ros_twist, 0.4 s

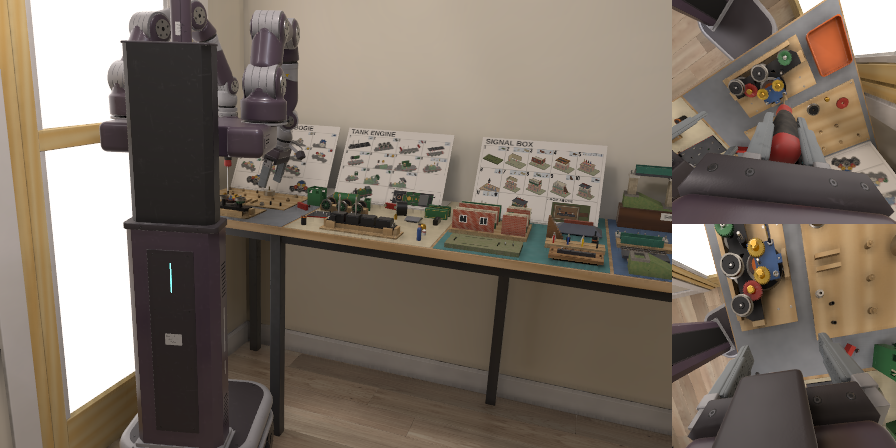R 367 -145 113, 9 29 -95, 96 -30 0, 94. L 424 16 198, -1 0 -100, 83 56 -1, 30. Base. Camera -1618 -545 507, 96 8 -26, 9 -100 3

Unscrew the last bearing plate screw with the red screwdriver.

right_twist: {linear: {x: 0.000, y: 0.000, z: 0.000}, angular: {x: 0.00, y: 0.00, z: 0.00}}
right_gripper: {position: 0.094}
left_twist: {linear: {x: -0.002, y: 0.003, z: 0.000}, angular: {x: 0.03, y: -0.02, z: 2.20}}
left_gripper: {position: 0.021}
cmd_vel: {linear: {x: 0.000, y: 0.000}, angular: {z: 0.000}}
